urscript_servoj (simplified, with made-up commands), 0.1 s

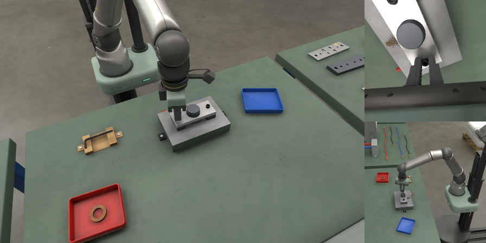R joints -30 29 -25 87 13 68 112, 576 113 946, -1 0 -100, 94 -34 -1, 12. Torso joints 406. Camera 990 -27 1443, -59 22 -77, 39 92 -4
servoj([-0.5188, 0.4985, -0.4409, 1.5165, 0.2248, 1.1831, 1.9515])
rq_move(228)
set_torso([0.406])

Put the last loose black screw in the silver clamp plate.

servoj([-0.5526, 0.5052, -0.4917, 1.5163, 0.2503, 1.1834, 2.1775])
rq_move(193)
